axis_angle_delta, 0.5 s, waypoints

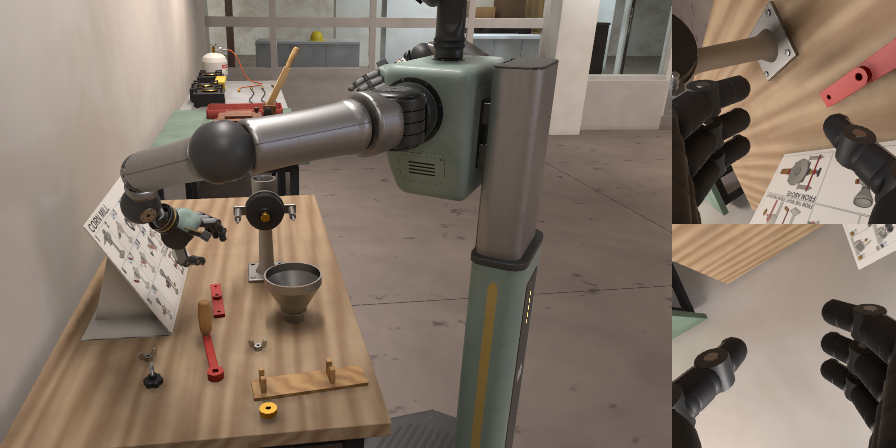R 461 -403 416, 68 53 -51, -38 85 38, 50, tips 0 -35 145, 23 33 146, 0 33 147, -23 33 147. L 501 285 163, -2 -76 -65, 14 65 -75, 49, tips 0 36 145, 23 -31 147, 0 -31 147, -23 -31 147. Base. Camera -348 1242 696, 44 -82 -36, -88 -48 1

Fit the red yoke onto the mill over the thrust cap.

right position: 0.0 0.0 0.0; rotation: 0.98 0.03 0.20 0.1; gripper: 5.0; thumb: 0.0 0.0 0.0; index: 0.0 0.0 0.1; middle: 0.0 -0.1 0.0; ring: 0.0 0.0 0.0
left position: 1.7 -0.4 -3.7; rotation: 0.67 -0.43 -0.60 33.7; gripper: 4.6; thumb: 0.0 -0.3 0.0; index: 0.0 -0.1 0.0; middle: 0.0 0.0 0.0; ring: 0.0 0.0 0.0
base: 0.0 0.0 0.0
